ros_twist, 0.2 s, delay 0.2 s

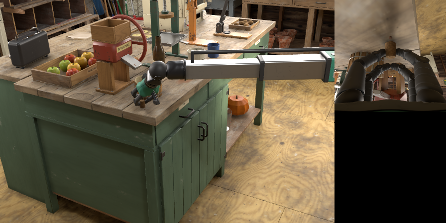R 433 -984 37, -31 -59 -74, 88 -47 0, 17, tips 18 -15 146, 18 18 146, -18 7 143, -18 -7 143. Camera 1723 -76 775, -76 -46 -46, -50 87 -3

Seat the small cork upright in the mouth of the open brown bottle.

twist: {linear: {x: 0.000, y: 0.001, z: 0.106}, angular: {x: -0.02, y: 0.01, z: 0.00}}
gripper: {position: 0.003}
thumb: {thumb_x: 0.000, thumb_y: 0.000, thumb_z: 0.000}
index: {index_x: 0.000, index_y: 0.000, index_z: 0.000}
middle: {middle_x: 0.000, middle_y: 0.000, middle_z: 0.000}
ring: {ring_x: 0.000, ring_y: 0.000, ring_z: 0.000}
